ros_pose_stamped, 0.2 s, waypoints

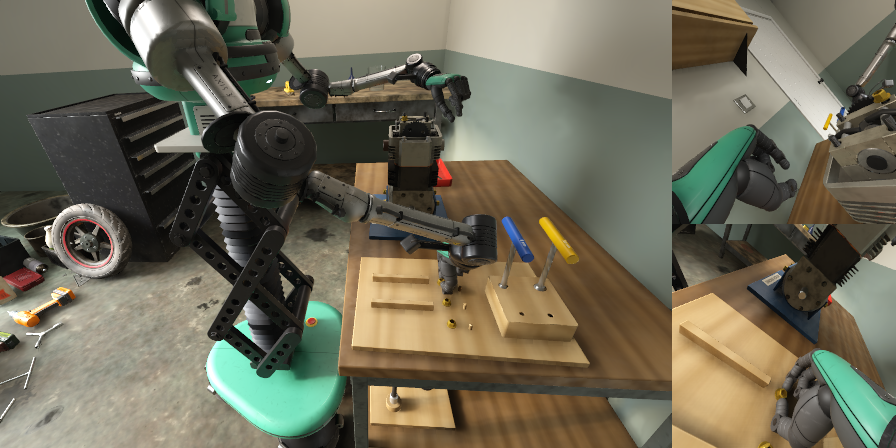R 470 -199 768, 0 4 -100, 5 100 4, 3, tips 18 33 106, 18 58 108, 7 44 71, -10 40 63, -22 40 57. L 536 156 1044, 31 -50 -81, -37 72 -59, 6, tips 15 -32 124, 15 -62 125, 6 -44 74, -10 -40 66, -22 -39 60. Base. Camera 313 -736 1242, -11 85 -51, 99 9 -6
right_pose: {position: {x: 0.4701, y: -0.1987, z: 0.7679}, orientation: {x: 0.023, y: 1.000, z: 0.020, w: 0.002}}
right_gripper: {position: 0.0033}
right_thumb: {thumb_x: 0.0177, thumb_y: 0.0327, thumb_z: 0.1063}
right_index: {index_x: 0.0182, index_y: 0.0583, index_z: 0.1080}
right_middle: {middle_x: 0.0066, middle_y: 0.0437, middle_z: 0.0714}
right_ring: {ring_x: -0.0101, ring_y: 0.0402, ring_z: 0.0632}
right_little: {little_x: -0.0217, little_y: 0.0397, little_z: 0.0572}
left_pose: {position: {x: 0.5357, y: 0.1564, z: 1.0437}, orientation: {x: -0.232, y: 0.922, z: -0.297, w: 0.091}}
left_gripper: {position: 0.0062}
left_thumb: {thumb_x: 0.0148, thumb_y: -0.0315, thumb_z: 0.1243}
left_index: {index_x: 0.0154, index_y: -0.0617, index_z: 0.1254}
left_middle: {middle_x: 0.0062, middle_y: -0.0438, middle_z: 0.0740}
left_ring: {ring_x: -0.0096, ring_y: -0.0400, ring_z: 0.0657}
left_little: {little_x: -0.0217, little_y: -0.0391, little_z: 0.0596}
base: {forward: 0.0000, left: 0.0000, turn_left: 0.000}

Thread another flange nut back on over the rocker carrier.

right_pose: {position: {x: 0.4701, y: -0.1988, z: 0.7668}, orientation: {x: 0.023, y: 1.000, z: 0.020, w: 0.002}}
right_gripper: {position: 0.0013}
right_thumb: {thumb_x: 0.0181, thumb_y: 0.0339, thumb_z: 0.1057}
right_index: {index_x: 0.0183, index_y: 0.0562, index_z: 0.1075}
right_middle: {middle_x: 0.0065, middle_y: 0.0436, middle_z: 0.0717}
right_ring: {ring_x: -0.0101, ring_y: 0.0402, ring_z: 0.0635}
right_little: {little_x: -0.0213, little_y: 0.0396, little_z: 0.0576}
left_pose: {position: {x: 0.5361, y: 0.1563, z: 1.0435}, orientation: {x: -0.232, y: 0.922, z: -0.296, w: 0.091}}
left_thumb: {thumb_x: 0.0148, thumb_y: -0.0317, thumb_z: 0.1245}
left_index: {index_x: 0.0151, index_y: -0.0622, index_z: 0.1254}
left_middle: {middle_x: 0.0064, middle_y: -0.0437, middle_z: 0.0732}
left_ring: {ring_x: -0.0101, ring_y: -0.0401, ring_z: 0.0657}
left_little: {little_x: -0.0216, little_y: -0.0391, little_z: 0.0597}
